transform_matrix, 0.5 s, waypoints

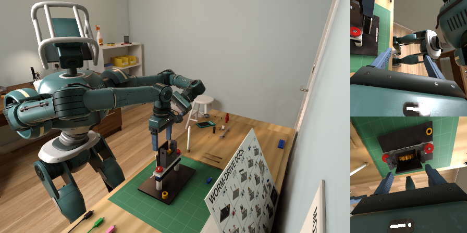R 440 71 181, 1 0 -100, 3 -100 0, 84. L 347 232 212, -41 -71 -57, -89 19 41, 86. Base. Camera 859 -525 637, -47 77 -42, 85 53 3
right matrix: 0.999 0.031 0.008 0.440 0.031 -1.000 0.001 0.071 0.008 0.000 -1.000 0.181; gripper: 0.084
left matrix: 0.178 -0.893 -0.414 0.347 -0.677 0.195 -0.710 0.232 0.714 0.406 -0.570 0.212; gripper: 0.086
base: 0.000 0.000 0.000

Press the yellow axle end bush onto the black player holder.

right matrix: 1.000 0.031 -0.003 0.441 0.031 -1.000 0.000 0.071 -0.003 -0.001 -1.000 0.198
left matrix: 0.195 -0.905 -0.379 0.351 -0.671 0.158 -0.724 0.232 0.715 0.396 -0.576 0.213
